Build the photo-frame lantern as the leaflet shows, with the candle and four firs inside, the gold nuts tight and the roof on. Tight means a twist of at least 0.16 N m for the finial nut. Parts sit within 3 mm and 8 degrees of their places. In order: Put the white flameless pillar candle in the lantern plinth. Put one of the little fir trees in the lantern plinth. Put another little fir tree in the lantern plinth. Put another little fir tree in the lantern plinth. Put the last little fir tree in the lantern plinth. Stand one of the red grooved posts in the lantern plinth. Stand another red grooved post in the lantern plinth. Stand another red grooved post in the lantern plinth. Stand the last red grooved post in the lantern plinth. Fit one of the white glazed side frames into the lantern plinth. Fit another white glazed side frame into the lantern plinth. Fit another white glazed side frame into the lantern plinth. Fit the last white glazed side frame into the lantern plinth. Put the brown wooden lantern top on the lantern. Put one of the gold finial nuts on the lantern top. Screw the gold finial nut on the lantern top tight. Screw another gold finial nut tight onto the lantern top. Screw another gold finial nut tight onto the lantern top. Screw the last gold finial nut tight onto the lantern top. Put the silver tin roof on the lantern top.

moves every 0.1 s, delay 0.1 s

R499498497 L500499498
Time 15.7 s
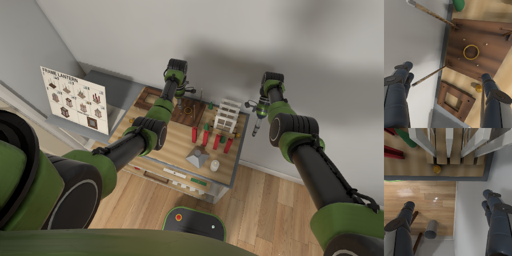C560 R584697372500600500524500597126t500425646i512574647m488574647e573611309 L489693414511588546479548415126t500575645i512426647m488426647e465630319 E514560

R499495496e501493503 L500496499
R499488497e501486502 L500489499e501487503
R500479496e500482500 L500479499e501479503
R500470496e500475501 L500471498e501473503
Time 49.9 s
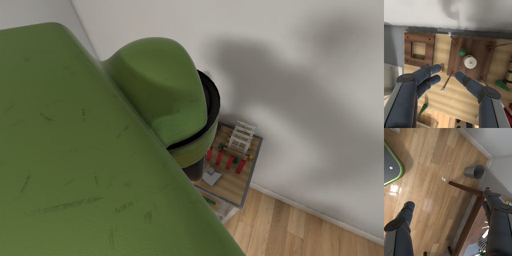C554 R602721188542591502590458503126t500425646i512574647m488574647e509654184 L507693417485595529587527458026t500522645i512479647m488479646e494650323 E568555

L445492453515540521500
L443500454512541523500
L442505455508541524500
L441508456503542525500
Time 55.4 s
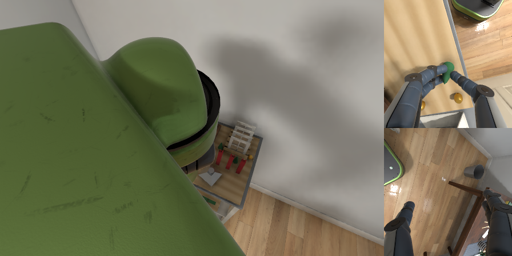C554 R603721188542591502590457503126t500425646i512574647m488574647e509654185 L444731368505600504424507436006t500512645i512490646m488487646e487656299 E568555

Lt500492497
L499499500m500509497
Li500507498
Lt500491497
L500499499
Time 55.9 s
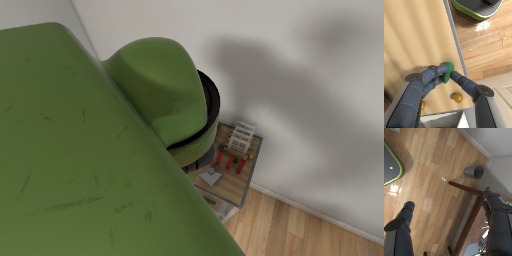C554 R603721188542591502590457503126t500425646i512574647m488574647e509654185 L444731368505600504424507436006t500512645i512491646m488488647e487656300 E568555

Li500507497
hold
L500494499t500490496
L500484499501500501500m500509496
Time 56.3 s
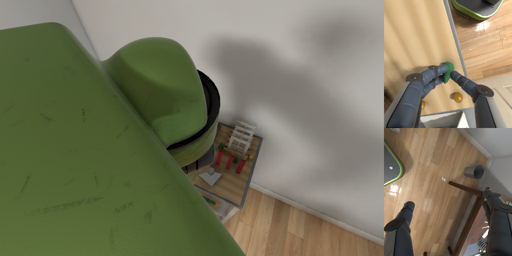C554 R603721188542591502590457503126t500425646i512574647m488574647e509654185 L444731368505600504424507436006t500512645i512491646m488488647e487656299 E568555

L500470499501501501500m500510496
L502457499501502501500
L504446501502504501500
L508437503503506502500
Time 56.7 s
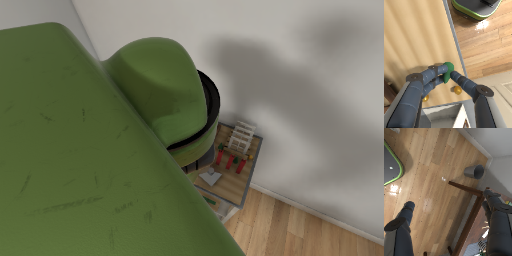C554 R603721188543591502590457503126t500425646i512574647m488574647e509654185 L444722368504600505423507437006t500512645i512491646m488488647e488656297 E568555

L514432505504508503500
L523431508505511504500
L533436513507513505500
L543444518508516505500
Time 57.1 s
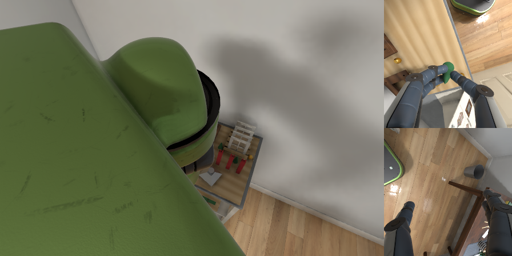C554 R603721188543590502590457503126t500425646i512574647m488574647e509654185 L449701370501600509417506444006t500512645i512491646m488488647e490657294 E568555

L553455522509517504500
L560466525509517503500
L565477527508516501500
L567486528507515500500
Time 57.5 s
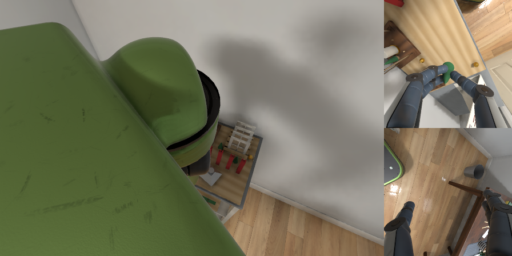C554 R603721188542591502590457503126t500425646i512574647m488574647e509654185 L465687378499598519409506460005t500512645i512491646m488488647e491657292 E568555

L569491529506514499500
L569495529505514498500
L569499530503513497500
L568502531502512497500
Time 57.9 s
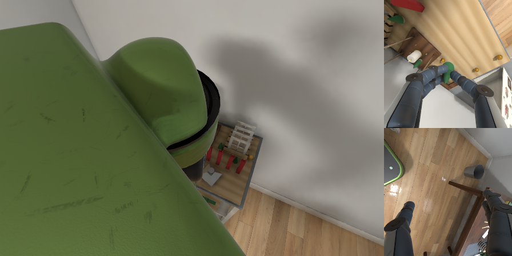C554 R603721188542591502590458503126t500425646i512574647m488574647e509654185 L486684387502597524404508475005t500512645i512491646m488488647e492656296 E568555

L567506534500510497500
L565511536498508497500
L562519537496506497500
L558528535493504498500
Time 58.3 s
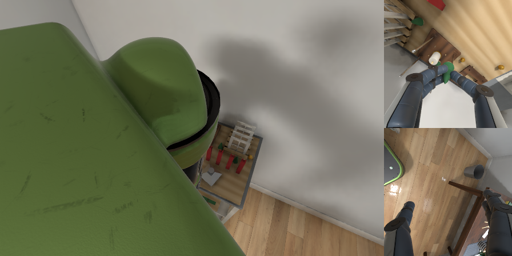C554 R603721188542591502590458503126t500425646i512574647m488574647e509654185 L507687398507597523402511485005t500512645i512491646m488488647e497655306 E568555

L549538529490501499500
L538547518488499500500
L524550508487498501500
L514548500488498501500
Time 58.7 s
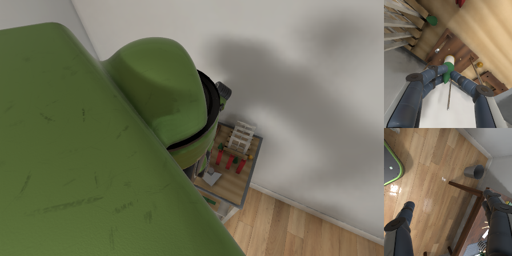C554 R602721188542591502590458503126t500425646i512574647m488574647e509654184 L522699406508599513402510486005t500512645i512491646m488488647e504650320 E568555

L506540497491498501500
L502532497493498500500
L500523497
L499512499497499500500
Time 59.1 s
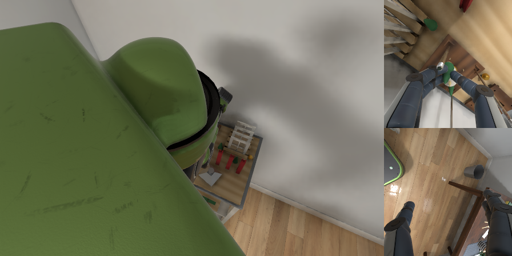C554 R602721188542591502590457503126t500425646i512574647m488574647e509654184 L525712406506600502402507483005t500512645i512491646m488488647e507647327 E568555

L499505498
hold
hold
hold
L500499499
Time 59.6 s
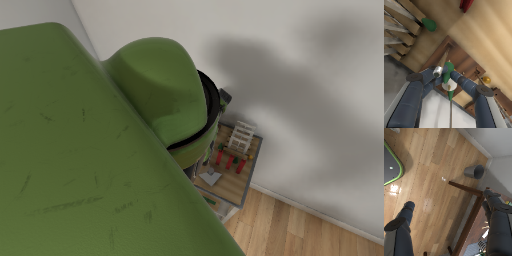C554 R602721188542591502590458503126t500425646i512574647m488574647e509654184 L525715405506600500402506482005t500512645i512491646m488488647e508646329 E568555

L500500499
L499506499
L499512499500500499500
L498517499
L498519499500500498500
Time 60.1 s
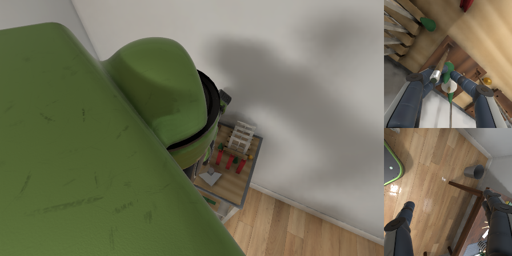C554 R602721188542591502590458503126t500425646i512574647m488574647e509654184 L525717406507600500402507482005t500512645i512491646m488488647e508645329 E568555

L498517499
L499514499
L499510498
L500508498
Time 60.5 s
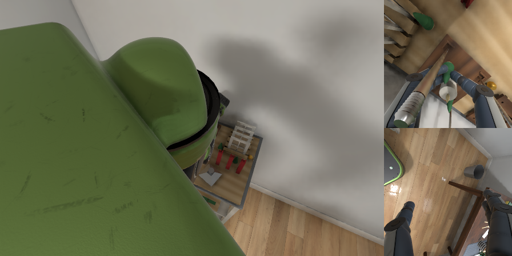C554 R602721188542591502590458503126t500425646i512574647m488574647e509654184 L525723406508600500402508482005t500512645i512491646m488488647e508645330 E568555

L499506498
L500505499
L500506499
L499508499
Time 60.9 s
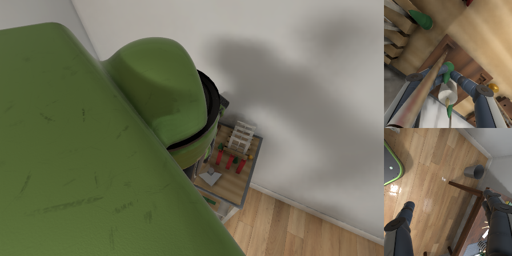C554 R602721188542591502590458503126t500425646i512574647m488574647e509654184 L525725406508600500402508482005t500512645i512491646m488488647e508645331 E568555

L499507498
hold
hold
hold
